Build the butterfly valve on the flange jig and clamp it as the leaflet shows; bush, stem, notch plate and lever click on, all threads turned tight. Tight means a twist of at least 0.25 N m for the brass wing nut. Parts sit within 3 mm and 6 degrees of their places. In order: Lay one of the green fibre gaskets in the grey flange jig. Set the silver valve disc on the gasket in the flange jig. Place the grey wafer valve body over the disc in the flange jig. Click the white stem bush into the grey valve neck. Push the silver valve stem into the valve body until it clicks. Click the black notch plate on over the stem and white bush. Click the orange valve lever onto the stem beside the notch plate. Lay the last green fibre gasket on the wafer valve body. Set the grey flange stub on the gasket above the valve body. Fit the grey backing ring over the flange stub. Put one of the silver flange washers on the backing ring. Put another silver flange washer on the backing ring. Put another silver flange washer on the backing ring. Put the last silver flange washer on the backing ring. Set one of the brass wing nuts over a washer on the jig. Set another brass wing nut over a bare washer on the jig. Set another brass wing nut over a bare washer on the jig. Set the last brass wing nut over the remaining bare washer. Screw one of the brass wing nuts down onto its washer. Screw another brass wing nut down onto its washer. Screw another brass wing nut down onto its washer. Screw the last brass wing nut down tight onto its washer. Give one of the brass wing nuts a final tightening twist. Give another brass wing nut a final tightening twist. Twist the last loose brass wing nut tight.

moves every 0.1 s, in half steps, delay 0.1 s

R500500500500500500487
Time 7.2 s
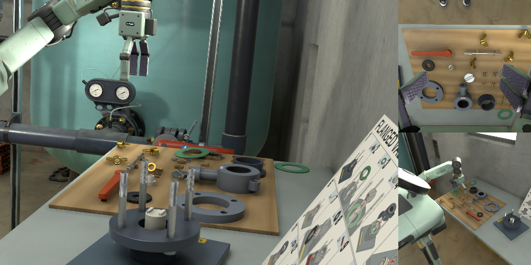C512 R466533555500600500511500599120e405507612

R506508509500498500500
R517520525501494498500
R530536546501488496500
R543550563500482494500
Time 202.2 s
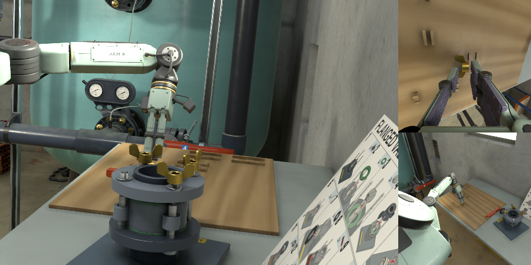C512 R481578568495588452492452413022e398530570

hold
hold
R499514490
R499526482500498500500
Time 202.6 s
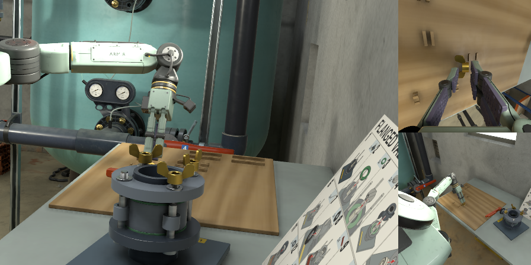C512 R481578568495588452492452413022e398530570

R499528482
R499520488
R499512494
hold
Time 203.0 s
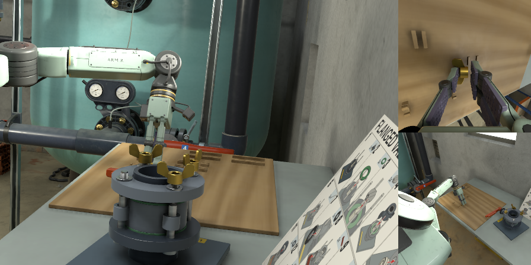C512 R481583564495588452492452413022e396533571

hold
R500500500500500500478
hold
hold
hold
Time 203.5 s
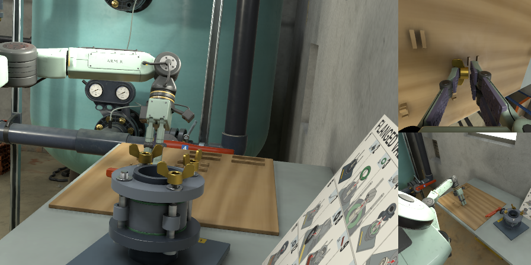C512 R481584564496588452492452413017e396533571

hold
hold
hold
hold
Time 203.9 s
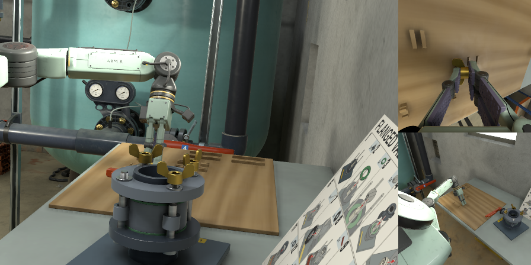C512 R481584564496588452492452413014e396533571

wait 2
R501490506501502498500
R501480510505506497500
R500478506515514492500
R498484499526526487500e484462500
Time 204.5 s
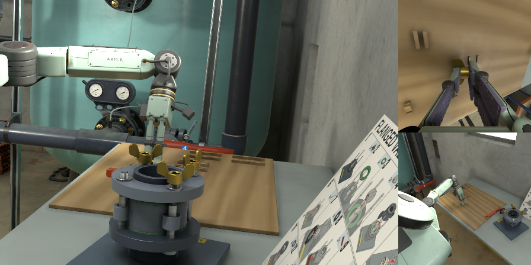C512 R481581566496589455489455412014e396530571

R496492493539540482500e475450500
R495498489547548482500e473448499
R495502489544546487500e478454495
R498506490535538491500
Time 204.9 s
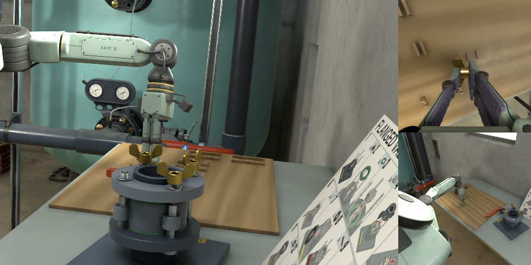C512 R481580564498598479462480410014e392522571

R499512494524524496500
R499512496514514499500
R500508498506508499500
hold
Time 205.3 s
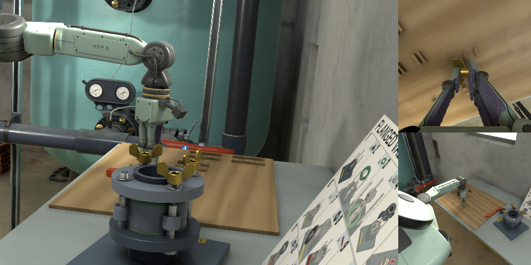C512 R480582562500600499444499417014e390518570

hold
hold
R500506500
R500510500
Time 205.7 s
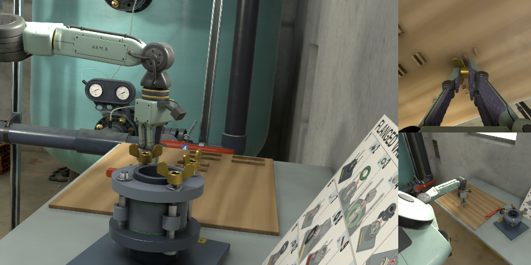C512 R480582562500600500442500418014e390518570

hold
hold
hold
R500500500500500500510
R500500500500500500508
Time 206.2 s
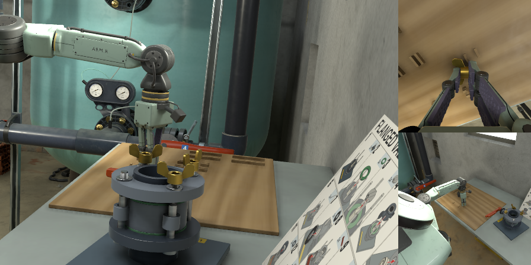C512 R480583562500600500442500418014e390518571

hold
hold
R500490500
R500470500500502500500
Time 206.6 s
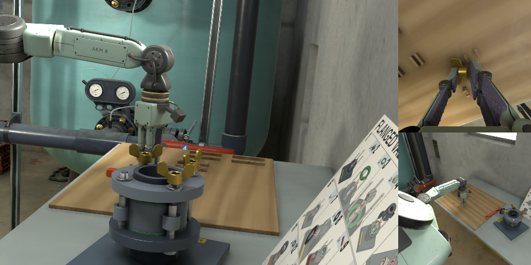C512 R480583562500600500442500418022e390518571

R500460500500518500500
R500464502500544500500e501492496
R501476504498570500500e506500499
R503482503496592501500e508510500
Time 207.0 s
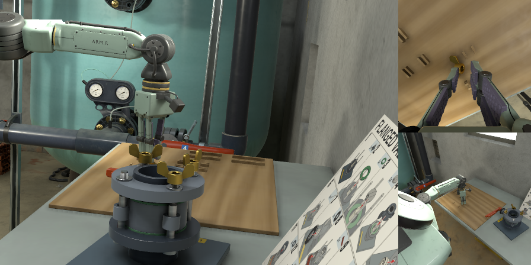C512 R480577563500600500431500428022e390516570

R503488503496604501540e509518502
R503492503498610500540e509522504
R503496503498608499540e509520504
R503498503496610499536
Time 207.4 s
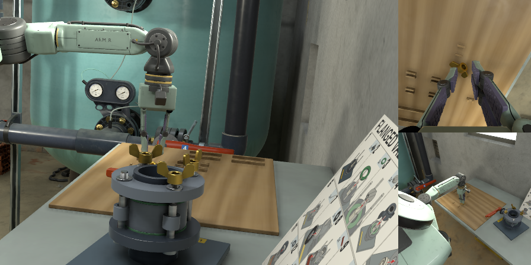C512 R481573563498600498400498503033e392521571

R503500503496610499500e509520502
R503500503495610497500
R503500503495608497500e508516500
R503502503493608498500
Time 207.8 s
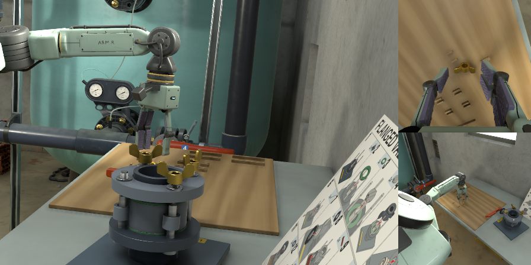C512 R481573564497600496426501567063e393524571

R503502503493610498500e510512498
R503502503493610496500
R501502504494610493500
R503504503492608494500e508518500
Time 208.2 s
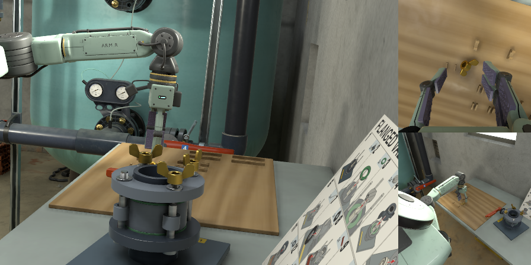C512 R482573565496600494497506600065e395527571

R503502503492610494500
R503502503492608494500e510512498
R503504503492610492500
R503504503492608492500e510510498
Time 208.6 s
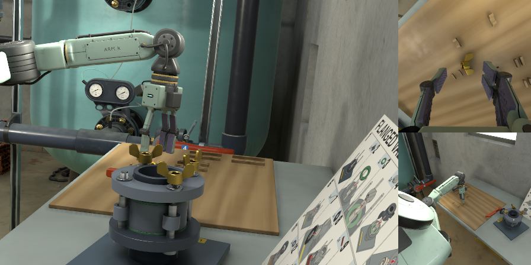C512 R482574566494599492570510571065e397531571

R501506504492610492500
R503504503492608492500e503498495
R503506503492602492500e503486495
R503506503492592492500
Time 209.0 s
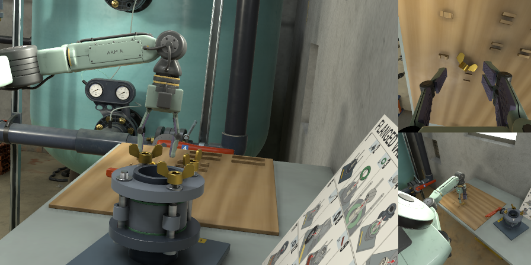C512 R483575566493599490600507498065e399533570

R503508503492572492500e502506500
R500512502495548495500e498504500
R500508502497526497500e502504501
R500504500500510498500
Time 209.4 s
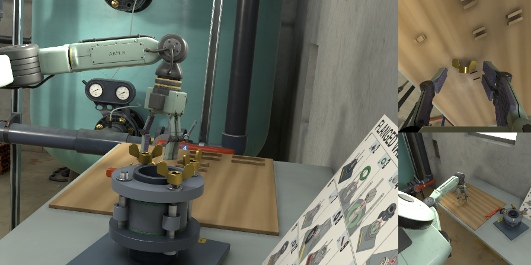C512 R483577567492599489585501447065e399533570

hold
hold
hold
R503502505509504494500
